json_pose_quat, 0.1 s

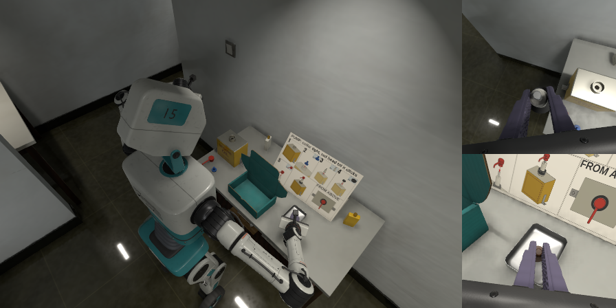R 474 -352 40, 70 28 -66, 36 -93 0, 11. L 470 345 357, 46 20 -87, 40 -92 0, 29. Base. Camera -198 -530 1252, 47 44 -76, 68 -73 0
{"right": {"position": [0.474, -0.352, 0.040], "rotation": [0.078, -0.895, -0.167, -0.406], "gripper": 0.011}, "left": {"position": [0.470, 0.345, 0.357], "rotation": [0.052, -0.946, -0.195, -0.254], "gripper": 0.029}, "base": [0.000, 0.000, 0.000]}

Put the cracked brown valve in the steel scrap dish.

{"right": {"position": [0.474, -0.352, 0.039], "gripper": 0.032}, "left": {"rotation": [0.053, -0.946, -0.195, -0.254], "gripper": 0.000}}
